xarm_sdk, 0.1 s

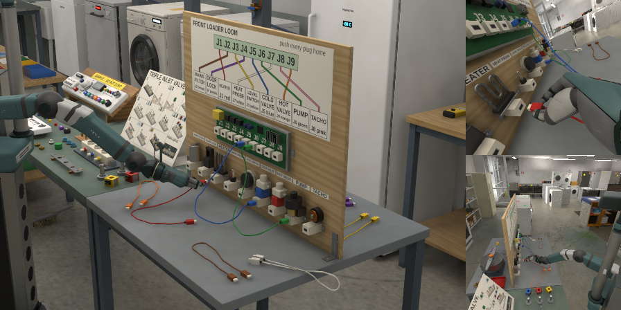R 114 853 74, -51 74 -43, 84 54 -6, 6, tips 15 31 124, 16 58 125, 6 45 62. Base. Camera 2443 1044 995, -94 -3 -33, -3 100 -1
arm.set_servo_cartesian([114.1, 852.6, 73.9, -172.5, -64.1, 116.1])
arm.set_gripper_position(50)
arm.move_thumb(15.2, 31.3, 124.3)
arm.move_index(15.7, 58.5, 125.4)
arm.move_middle(6.3, 45.4, 62.1)
base.move(0.0, 0.0, 0.0)

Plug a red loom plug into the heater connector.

arm.set_servo_cartesian([111.4, 858.5, 73.7, -172.5, -64.2, 116.4])
arm.set_gripper_position(0)
arm.move_thumb(17.2, 47.1, 119.3)
arm.move_index(18.2, 43.5, 119.4)
arm.move_middle(6.2, 45.0, 62.6)
